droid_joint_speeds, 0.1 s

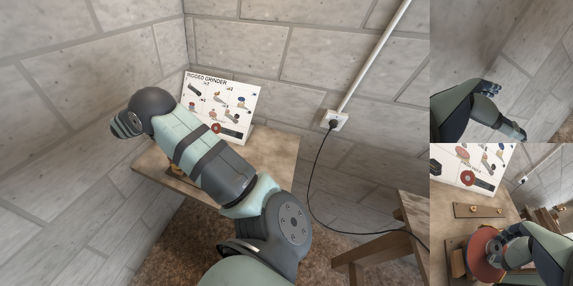R joints 120 5 -1 72 66 -62 83, 473 -384 120, -1 -1 -100, -80 -61 1, 25, tips 12 19 104, 21 57 105, 4 57 105, -9 36 47. L joints 152 18 41 114 46 -4 -3, 519 133 254, 5 4 -100, -100 -2 -5, 81, tips 13 11 103, 18 -89 104, 3 -90 105, -10 -90 102. Torso joints 743. Base. Head -58 45. Camera 99 -69 629, 38 -60 -70, -84 -54 0

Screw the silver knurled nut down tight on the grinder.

[-0.46, -0.07, -0.91, -0.75, -0.45, -1.68, 1.10, 0.86, 0.000, 0.000, 0.000, 0.000, 0.000, 0.000, 0.000, 0.000, 0.000, 0.000, 0.000, 0.000, 0.00, 0.00, 0.00, -0.01, 0.00, -0.01, -0.01, 0.00, 0.000, 0.000, 0.000, 0.000, 0.000, 0.000, 0.000, 0.000, 0.000, 0.000, 0.000, 0.000, -0.002, 0.000, 0.000, 0.00, 0.00, 0.00]
